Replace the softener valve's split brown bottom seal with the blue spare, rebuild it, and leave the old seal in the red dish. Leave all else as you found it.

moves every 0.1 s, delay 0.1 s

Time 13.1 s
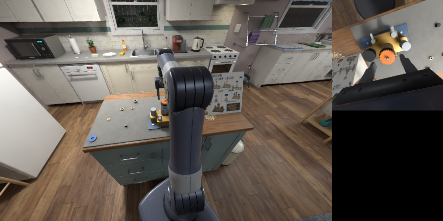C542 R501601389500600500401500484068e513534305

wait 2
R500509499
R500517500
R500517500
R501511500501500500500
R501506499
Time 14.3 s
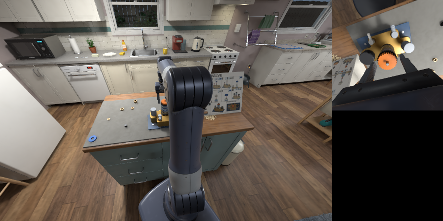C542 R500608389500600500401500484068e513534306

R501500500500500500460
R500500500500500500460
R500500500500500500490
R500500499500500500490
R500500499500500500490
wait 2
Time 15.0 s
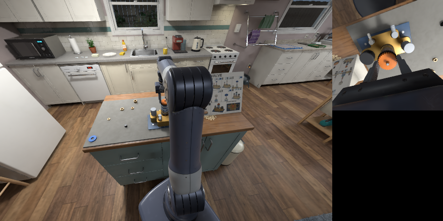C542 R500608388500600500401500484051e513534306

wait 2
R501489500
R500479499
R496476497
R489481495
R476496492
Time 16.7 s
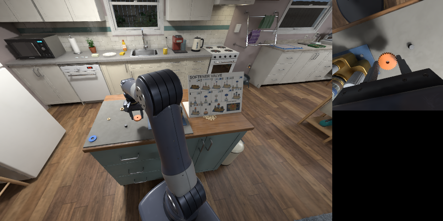C542 R456633374501600500401501484051e497538308

R500531500
R501518500
R501509500
R501504500
hold
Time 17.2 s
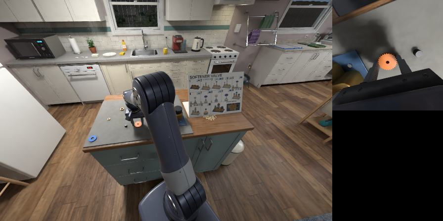C542 R455645374500600500401500485051e493541314

hold
R501500500
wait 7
R501499500500500500517
hold
hold
R500500499
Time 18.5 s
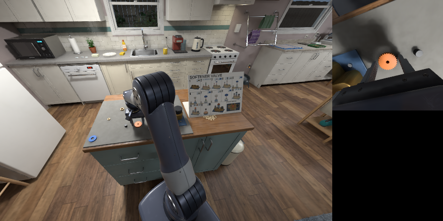C542 R455645374500600500401500485065e493541314

R500497499
R501484499
R501469499500503500504
R502456499500514500500
R502448499500527500500
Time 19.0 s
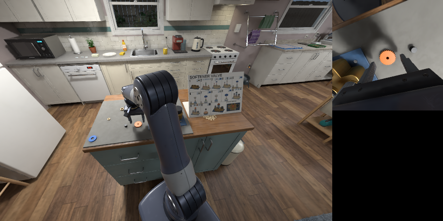C542 R455636374500600500401500489072e495539311

R503450500500538501500
R506458501500544501500
R510464502499547500500
R513469503499547500500
R516473505500548500500
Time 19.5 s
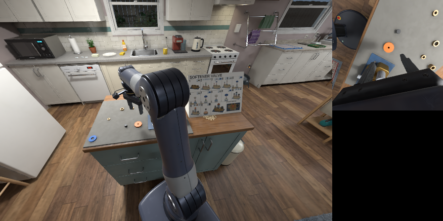C542 R458613375500600500421500562072e500535304

R520477506500546500500
R524481507500547500500
R526484508500547500500
R528489508500546500500
R530492509500547500500
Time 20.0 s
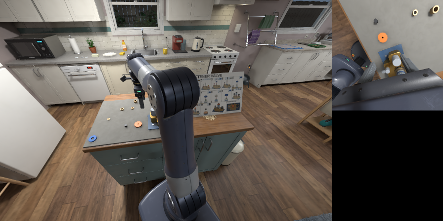C542 R470602379500600500499500600072e505534302

R532496510500547500500
R534498511500547500500
R539499512500547500500
R540500512500543500500
R537501511500532500500
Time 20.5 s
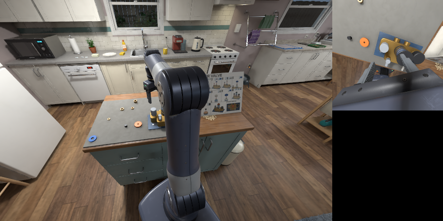C542 R489600385500600500577500564072e510533303

R530501509500520499500
R521500506500509499500
R512500503500502500500
R505500501
hold
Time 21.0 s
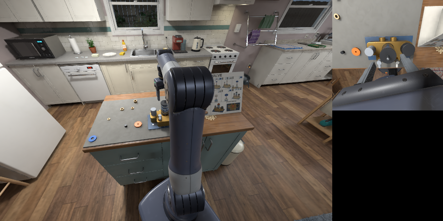C542 R501601388500600500591500542072e513534305

hold
hold
R501502500
R501515500
R500528500
R500529500
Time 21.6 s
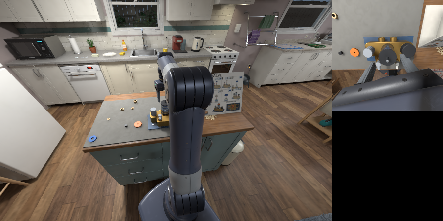C542 R501605389500600500591500542072e513534306

R500522499
R501513499
R500506500
R500502500
hold
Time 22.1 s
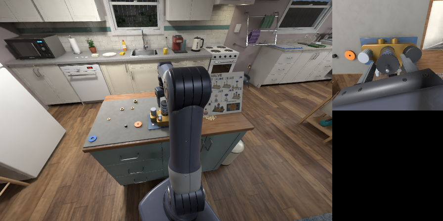C542 R500614389500600500591500542072e513535307

R501500499500500500460
R501499499500500500460
R500499500500500500460
R500499500500500500460
R500500500500500500490
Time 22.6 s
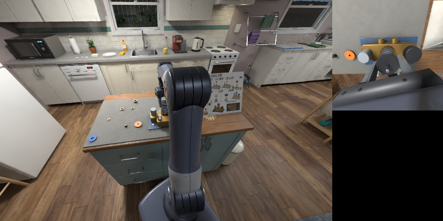C542 R501614388500600500591500542056e513535307

R500500500500500500490
R500500500500500500490
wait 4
R500500500500481500500
R500499500500461500500
R501499500501448500500
R501499500501442500500
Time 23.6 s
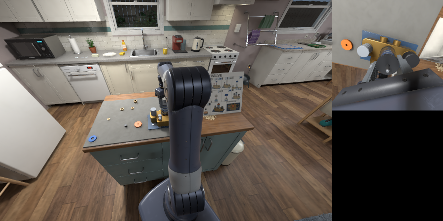C542 R500614388500600500569500572056e513535308

R501499500501440500500
R501499500501441500500
R501499500501441500500
R501499500501441500500
R500498500501441500500
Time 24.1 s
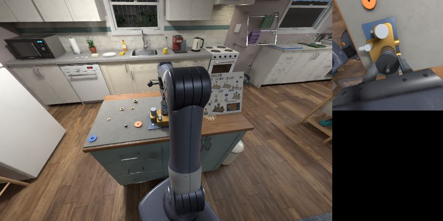C542 R501614388500600499465500594056e513535307

R500498501501441500500
R500498501501441500500
R500498501501440500500
R500498501501441500500
R500498501501441500500
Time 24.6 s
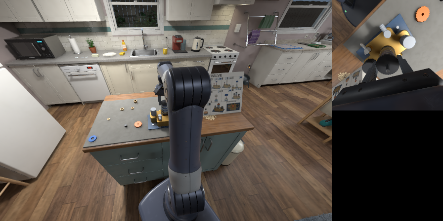C542 R501614388500600499400501509056e513535308

R500498501501440500500
R500498501501441500500
R500498501501442500500
R500498501501441500500
R500498501500441500500
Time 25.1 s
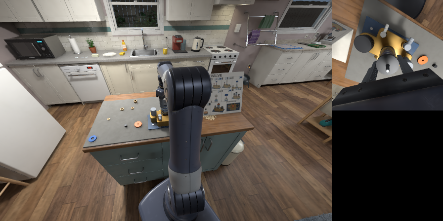C542 R501614388501600500449500414056e513535307

R500498500500442500500
R500498500500440500500
R500498500500441500500
R500498500500441500500
R500498500500440500500
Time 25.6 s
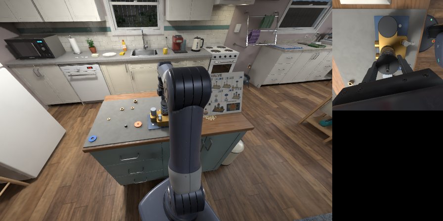C542 R501614388500600500554500416056e513534307

R500498500500440500500
R500498500500445500500
R500498500500466500500
R500499500500489500500
R500499500500498500500
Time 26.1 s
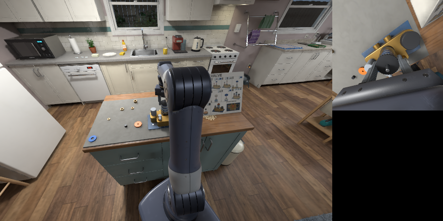C542 R501614388500600500599500487056e513534307

hold
R500499500500500500511
hold
hold
hold
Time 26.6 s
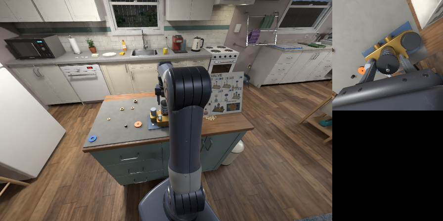C542 R500614389500600500599500488067e513535307

R501500499500505500500
R501500499500525500500
R500499499500547500500
R500500499500557500500
R500500500500558500500
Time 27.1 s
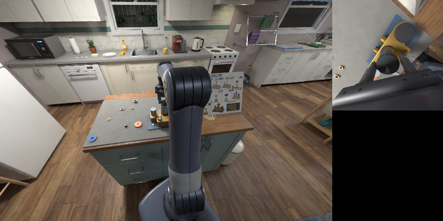C542 R500614388500600500582500443067e513534307

R501500500500559500500
R501500499500559500500
R500500499500558501500
R500500500500559501500
R501500500500559500500
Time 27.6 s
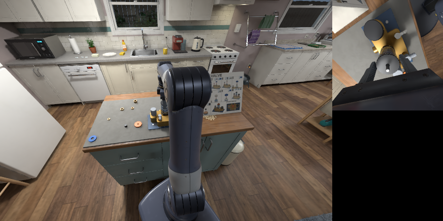C542 R500614388500600500485500401067e513534307

R501499499500560500500
R500499499500558500500
R500499499500558500500
R500500500500559501500
R500500500500560501500
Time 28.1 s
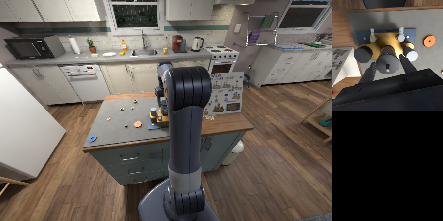C542 R501614388501600500404501470067e513534307

R501500499500559500500
R501499499500559500500
R500499499500558501500
R500500500500558501500
R500500500500558500500
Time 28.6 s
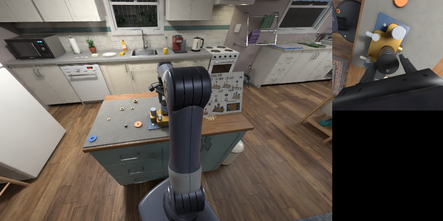C542 R500614388500600500432500573067e513534307

R501499500500555500500
R501499499500533500500
R500500499500511500500
hold
hold
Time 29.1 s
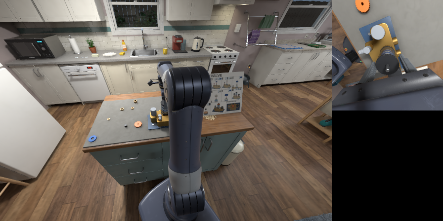C542 R500614388500600500489500599067e513535307

R501499500500500500460
R501499500500500500460
R500500499500500500460
R500500500501500500460
R500500500501496501490
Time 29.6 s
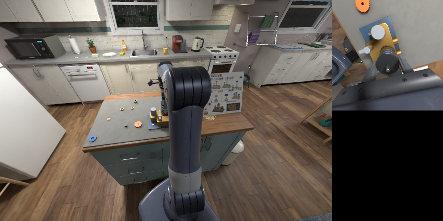C542 R501614388500600500489500599057e513535307

R500499500501475500490
R500499500501453500490
R500499500501443500500
R500499500500441500500
R500499500500441500500
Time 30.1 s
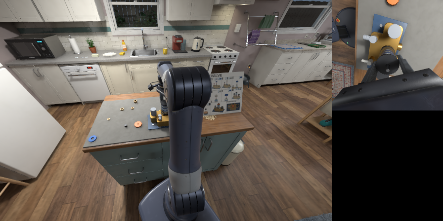C542 R501614388500600500428500569057e513534307

R500498500500441500500
R500498500500440500500
R500498500500440500500
R500498500500442500500
R500498500500441500500
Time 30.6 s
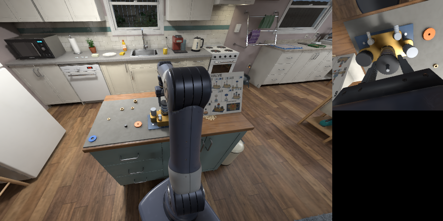C542 R501614388500600500407500464057e513534307

R500498500500442500500
R500498500500441500500
R500498500501441500500
R500498500501441500500
R500498500500442500500
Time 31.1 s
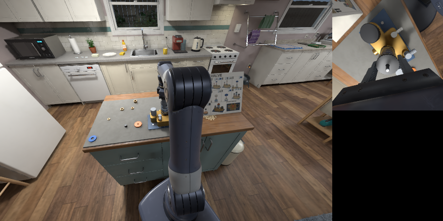C542 R501614388500600500490500400057e513534307

R500498500501440500500
R500498500501440500500
R500498500501442500500
R500498500501441500500
R500498500501444500500
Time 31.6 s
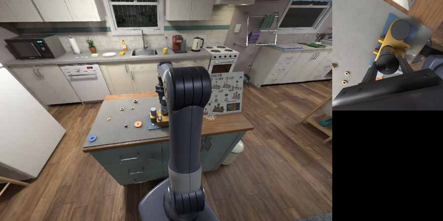C542 R501614388500600500585500448057e513534307

R500498500501465500500
hold
R500498500500498500500
hold
hold
R500500500
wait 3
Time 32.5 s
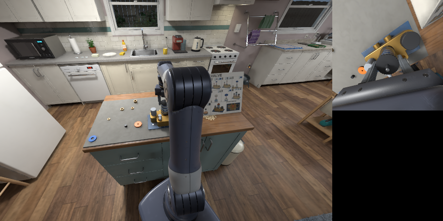C542 R501613388500600500599500488057e513534307

hold
hold
hold
hold
R500500500500500500510
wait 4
R501499499500516500500
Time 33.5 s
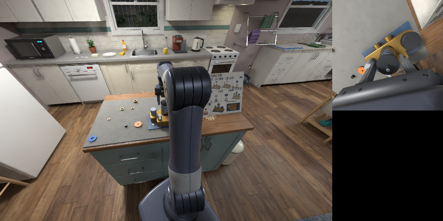C542 R500614388500600500599500488067e513534307

R501499499500540500500
R501499500500555501500
R500499500500558501500
R500500500500558500500
R500500499500558500500
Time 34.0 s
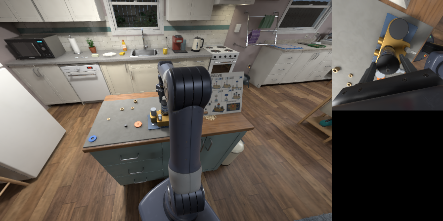C542 R501613389500600500566500424067e513534307

R500500499500559500500
R501500499500560500500
R501500500500558500500
R500499500500559501500
R500499499500560501500
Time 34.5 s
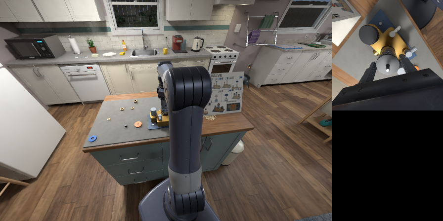C542 R501614389500600501462501408067e513534307

R501500499500558501500
R501500499499559500500
R500499500499560500500
R500499500500558500500
R500500499500559500500
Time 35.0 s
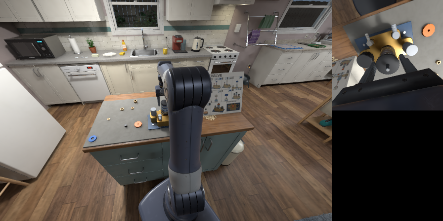C542 R501613388500600500400500495067e513535307

R500500499500559501500
R500500500500559501500
R501499500500558500500
R501499499500559500500
R500500499500544500500
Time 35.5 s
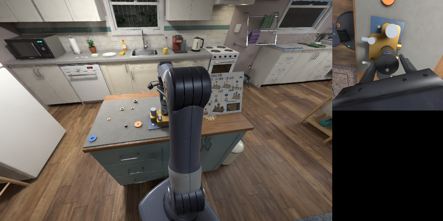C542 R501614389500600500451500587067e513535307

R500500500500520500500
hold
hold
R501499499500499500460
R501499499500499500460
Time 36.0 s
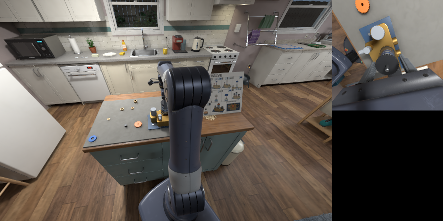C542 R500614389500600500489500599067e513535307

R500499499500500500460
R500500500501500500460
R500500500501500500490
R500500500500485500490
R500499500501461500490
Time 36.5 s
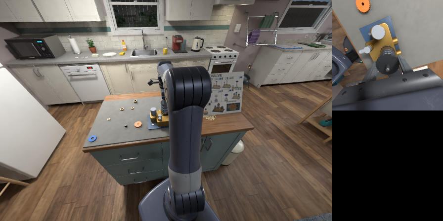C542 R501613388500600500489500599056e513534307

R500499500501445500500
R500499500501441500500
R500499500501440500500
R500499500501441500500
R500498500501442500500
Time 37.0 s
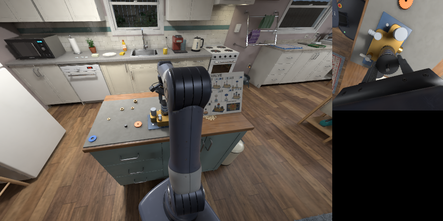C542 R501613388500600500413500548056e513534307

R500498500501442500500
R500498500501441500500
R500498500500441500500
R500498500500441500500
R500498500500441500500
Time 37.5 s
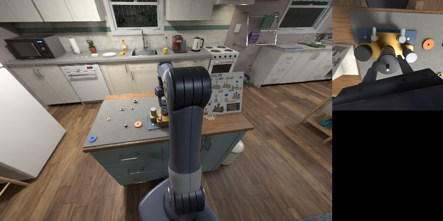C542 R501613388500600500418500443056e513534307

R500498500500440500500
R500498500501441500500
R500498500501441500500
R500498500501442500500
R500498500501441500500
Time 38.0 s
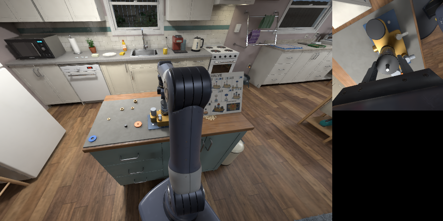C542 R501613388500600500515500401056e513534307

R500498500501441500500
R500498500501441500500
R500498500501442500500
R500498500501456500500
R500498500501480500500
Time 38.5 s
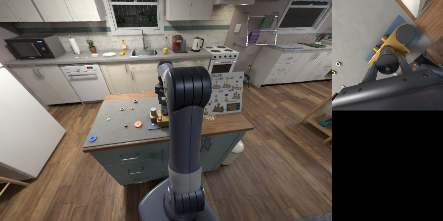C542 R501613388500600500596500471056e513534307

hold
hold
R500500499500500500500
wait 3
R500500499500500500511
hold
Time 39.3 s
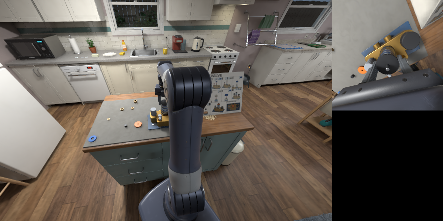C542 R501613388500600500599500488056e513534307

hold
R501499500
R501499500500503500500
R501499500500523500500
R500499500500546500500
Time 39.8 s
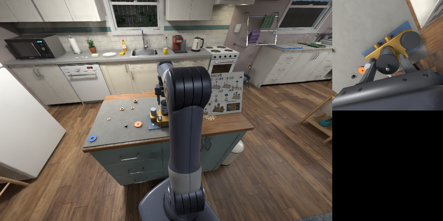C542 R501613388500600500598500482067e513534307

R500499500500557501500
R500500500500558501500
R501500500500559500500
R501500499500560500500
R500500499500560500500
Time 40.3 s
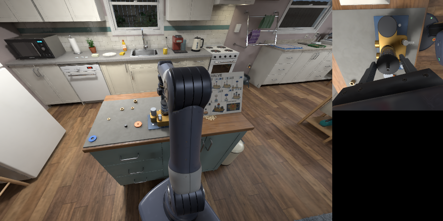C542 R501613389500600500531500405067e513534307

R500500500500558500500
R500500500500559500500
R501499499500560500500
R501499499500560501500
R500500500500558501500
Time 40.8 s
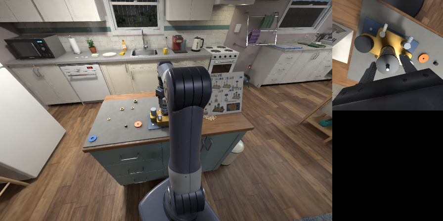C542 R501613388500600501428501430067e513534307

R500500500500559500500
R500500499499560500500
R500499499500558501500
R501499500500559501500
R501499499500559500500
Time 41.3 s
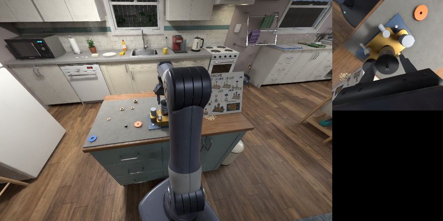C542 R500613388500600500406500534067e513534307

R500500499500559500500
R500500499500559500500
R501500500500555501500
R501499500500536501500
R500499500500514500500
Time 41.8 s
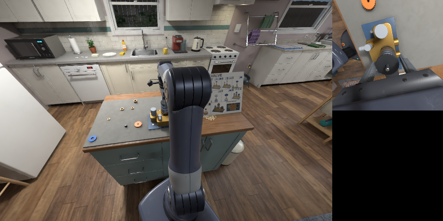C542 R501613388500600500483500599067e513534307

hold
R500500499
R501500499500500500460
R501499499500500500460
R500499500500500500460
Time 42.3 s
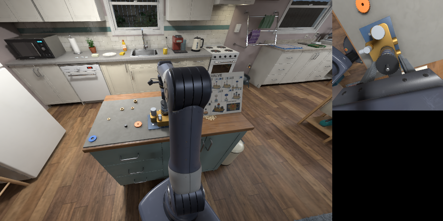C542 R501613388500600500489500599059e513534307

R500499500500500500490
R500499500500497500490
R500499500500477500490
R500499500501454500500
R500499500501444500500
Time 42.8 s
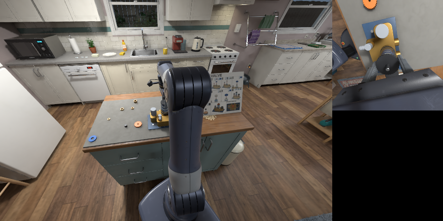C542 R501613388500600500465500594057e513534307

R500498500500442500500
R500498500500441500500
R500498500501441500500
R500498500501441500500
R500498500500442500500
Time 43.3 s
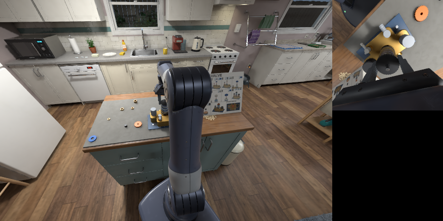C542 R501613388500600500401500510057e513534307

R500498500500442500500
R500498500500441500500
R500498500500440500500
R500498500501441500500
R500498500501441500500
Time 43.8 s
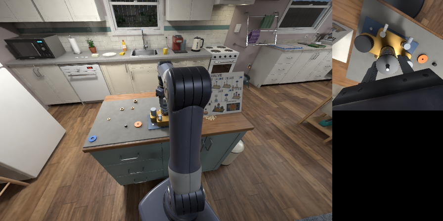C542 R500613388500600500447500415057e513534307

R500498500501441500500
R500498500501441500500
R500498500501441500500
R500498500501441500500
R500498500501442500500
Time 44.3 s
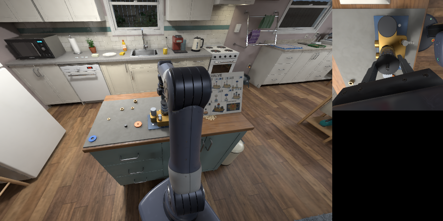C542 R501613388500600499553500415057e513534307

R500497500501440500500
R500496500501444500500
R500496500501463500500
hold
R501500500500498500500
